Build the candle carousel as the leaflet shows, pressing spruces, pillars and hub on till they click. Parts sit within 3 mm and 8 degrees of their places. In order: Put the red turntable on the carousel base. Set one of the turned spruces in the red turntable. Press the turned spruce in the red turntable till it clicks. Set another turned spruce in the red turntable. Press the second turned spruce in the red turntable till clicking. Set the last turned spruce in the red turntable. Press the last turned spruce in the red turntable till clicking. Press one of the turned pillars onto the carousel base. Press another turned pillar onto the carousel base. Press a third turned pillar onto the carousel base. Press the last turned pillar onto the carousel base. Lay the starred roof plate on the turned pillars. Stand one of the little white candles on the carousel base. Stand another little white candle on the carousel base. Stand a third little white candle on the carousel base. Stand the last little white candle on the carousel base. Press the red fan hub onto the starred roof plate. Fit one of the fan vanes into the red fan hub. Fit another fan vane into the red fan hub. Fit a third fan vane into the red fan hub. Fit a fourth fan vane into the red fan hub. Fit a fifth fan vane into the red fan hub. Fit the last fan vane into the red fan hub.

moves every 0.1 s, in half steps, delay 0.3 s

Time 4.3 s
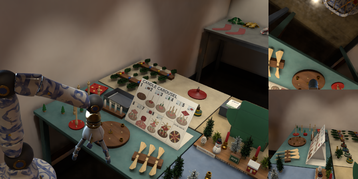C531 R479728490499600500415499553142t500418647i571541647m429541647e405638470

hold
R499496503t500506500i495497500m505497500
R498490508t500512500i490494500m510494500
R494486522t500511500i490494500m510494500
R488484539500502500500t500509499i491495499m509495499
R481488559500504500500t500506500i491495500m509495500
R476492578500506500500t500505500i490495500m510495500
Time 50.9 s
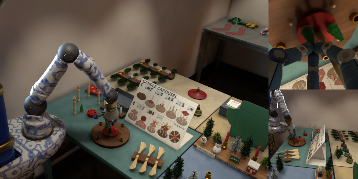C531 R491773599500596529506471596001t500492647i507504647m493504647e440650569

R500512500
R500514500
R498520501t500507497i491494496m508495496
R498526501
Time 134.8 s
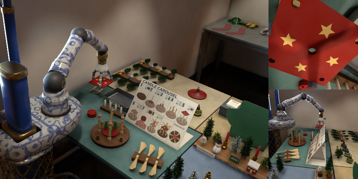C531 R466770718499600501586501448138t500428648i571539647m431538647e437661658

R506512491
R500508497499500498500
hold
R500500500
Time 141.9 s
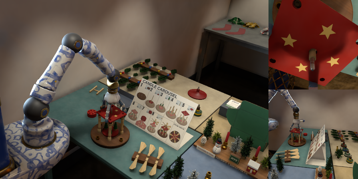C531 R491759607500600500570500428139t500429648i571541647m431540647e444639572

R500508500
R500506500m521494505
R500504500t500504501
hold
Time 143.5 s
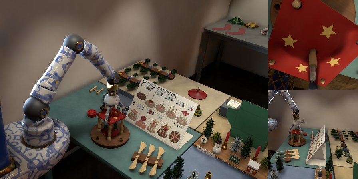C531 R491762607500600500570500428142t500419647i576544643m425543644e445640574

Rt500499499
R500494500
R500484500t500499500
R500468500
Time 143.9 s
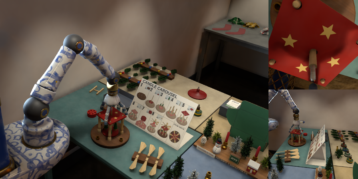C531 R491762607500600500570500428142t500412643i578545642m423544642e445640574

R500448500
R500436500
R500432500
R500444500
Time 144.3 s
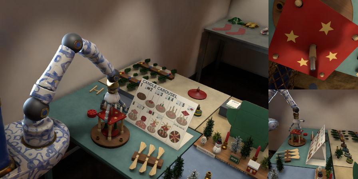C531 R491757607500600501570500428142t500411643i577544643m423544642e444639572

R500462500
R500478500
hold
hold
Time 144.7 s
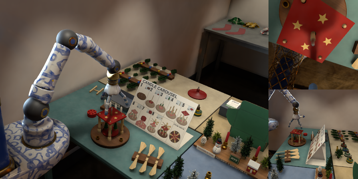C531 R491744607500600501570500428142t500411643i577544643m423544642e439633567

hold
R500496500t500506504i496498503m504498503
R501490502500498500500t500512504i491495504m508495504
R502488506t500512503i490494504m510495504
R502488513500496500500t500508501i491495502m509495502
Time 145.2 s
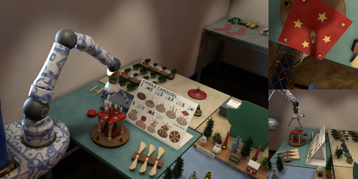C531 R491742607500600501570500428142t500411643i577544643m423544642e438632566

R505488524500494500500t500502500i491495501m509495501
R508492531500490497500t500501500i490494500m511494500
R511498539500484497500t500504500i491495500m510494500
R511504544500480497500t500509500i491495500m510494500
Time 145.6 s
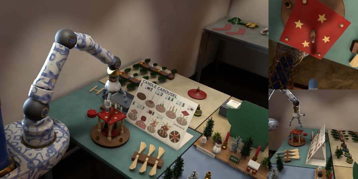C531 R491740609500600501571500430138t500424647i567539647m432539646e438632566

R512510546501478494500t500510500i490495500m511494500
R512512546501476494500t500509500i491495500m511494500
R512514546501474494500t500508500i491494500m510494500
R512518546501474494500t500508500i490494500m510494500
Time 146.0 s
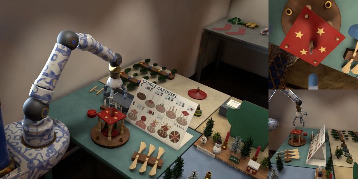C531 R493739616501600501577499436119t500427647i556533647m444532647e440635570

R511520544501476494500t500508500i490494500m510494500
R511522544499476496500t500509500i490494500m510494500
R511524544499476496500t500510500i489494500m510494500
R511524542501476494500t500509500i489494500m509495500
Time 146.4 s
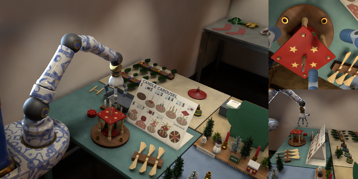C531 R496743627505600501589496454089t500441647i544525647m458524647e442641576

R509524543500474493500t500511500i495497500m505498500
R509526543500476493500t500512500i496498500m503498500
R510530540499476496500t500513500m502499500
R510530537499476496500t500502499i494497499m505497499
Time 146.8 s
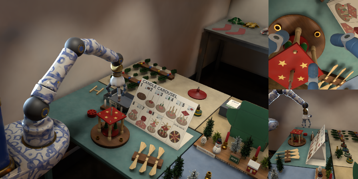C531 R499748637508600502596493471062t500453647i531518647m470517647e445648582

R510530537498476494500t500505498i491495497m509495497
R507532537498476494500t500503500i500500499m499500500
R508536534498476494500m497502501
R508538531498476494500i505502501
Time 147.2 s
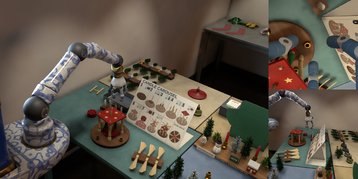C531 R501754646512599502599489490047t500466647i526515647m474515646e448657587

R506538528499476496500i502501501
R505540524499478496500
R504538519499484496500
R504534515499490496500
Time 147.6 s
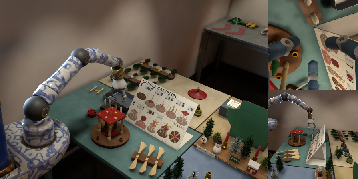C531 R503762654515599502598485509044t500469647i526515646m474515646e449666592

R502530509
R501524504500498500500
R501516502
R500512500
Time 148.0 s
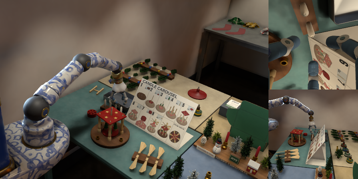C531 R504770658517598503596483521045t500469647i527515647m474515646e451675595

hold
R500500500
hold
hold
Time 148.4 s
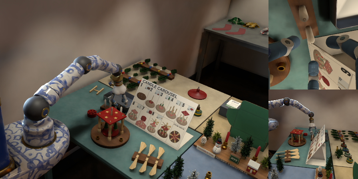C531 R504775659517598503596482522045t500469647i527515647m474515646e451678596

R500508500t500506500i496498500m504497500
R500518500
R503526500502500499500t500506500i496498500m504497500
R503532500t500506500i496498500m504498500
R502530499t500506500i496498500m504498500
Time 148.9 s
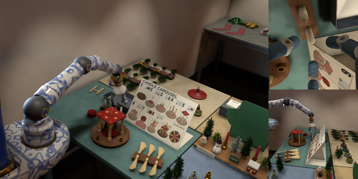C531 R504775659518598503596482522045t500469647i526515647m474515646e451679596

R500522500t500506500i496497500m504498500
R500516500t500506500i496497500m504498500
R500512500t500506500i496497500m504498500
Rt500506500i496498500m504498500
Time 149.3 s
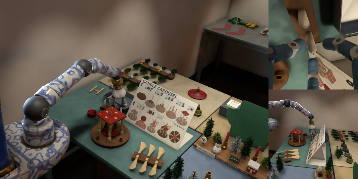C531 R504782659518598504596482522030t500479647i521512647m480512647e452683597

Rt500506500i495498500m504497500
Rt500506500i495498500m504497500
Rt500506500i495497500m504497500
Rt500502499i499499499m501500499
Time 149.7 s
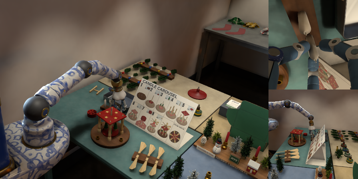C531 R504785659518598504596482522019t500485647i517509647m484510647e452685597

Rt500509495i490494494m511494494
Rt500516489i480488486m521488486
Rt500521487i474485481m526485481
hold
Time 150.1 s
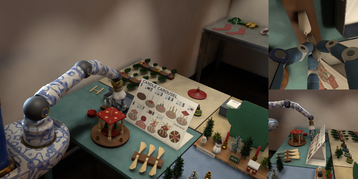C531 R504785659518598504596482522011t500491648i513508647m486508647e452684597

R500498500t500518488
R500490500
R502478499
R500462497500498500500
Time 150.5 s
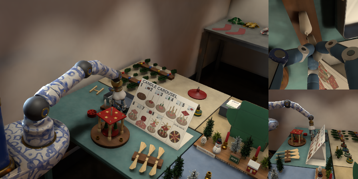C531 R504785659518598504596482522006t500493646i512507646m488507646e452685597

R499444498500496500500
R499428496498488501500
R502422493495476504500
R504426485495468504500
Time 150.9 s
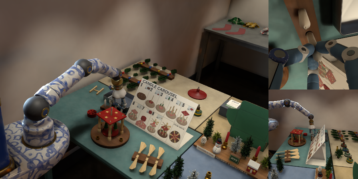C531 R504780659518598504596481523006t500494645i511507646m488507646e452681596

R505438476495466504500t500518489i475487482m526486481
R507446470495464504500
R509452466495464504500
R510458460495464504500
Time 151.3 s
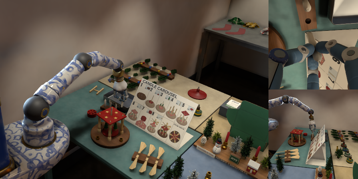C531 R505764657516599505591483538006t500494645i511507646m488507646e452670592

R509462456496464505500
R510466453498464504500
R510468450497462502500
R511472447497464502500
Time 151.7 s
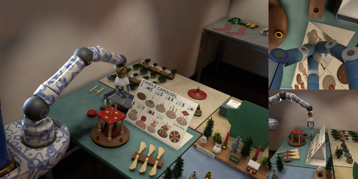C531 R506754650512599506577487562006t500494645i511507646m488507646e455660585

R512476446498464504500t500517489i474488482
R512480446498464504500
R511482444498462504500
R510484443500462503500
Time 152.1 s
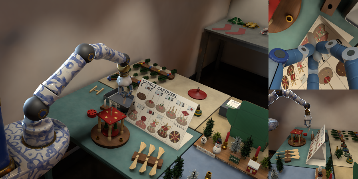C531 R509747639508599508557489581006t500494645i511507646m488507646e458651575

R512486442500464503500
R512490442500464503500
R510494440500462503500
R509498441501464502500
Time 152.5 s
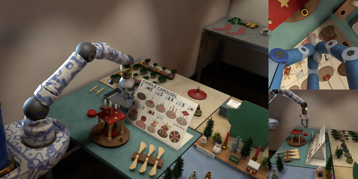C531 R511743627503600509532491594006t500494645i511507646m488507646e461645565

R509500441501464502500
R509502441502464503500e519494451
R509508441502464503500t500517490i474488482m527487481
R509512441501464502500
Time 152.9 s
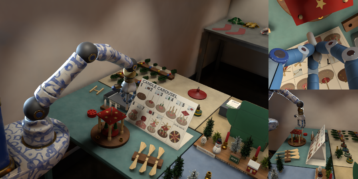C531 R513741614499599510505490599006t500494645i511507646m488507646e463641555

R506516444501462502500
R503522448504464502500
R503530450504464502500
R498538457504464502500
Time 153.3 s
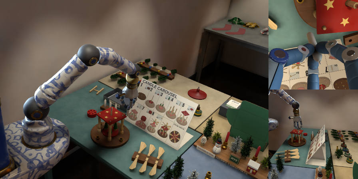C531 R515743601495599511477488597006t500494645i511507646m488507646e466640545

R494546465504464502500
R488558477506464501500
R483568490506466501500
R479572505503476500500
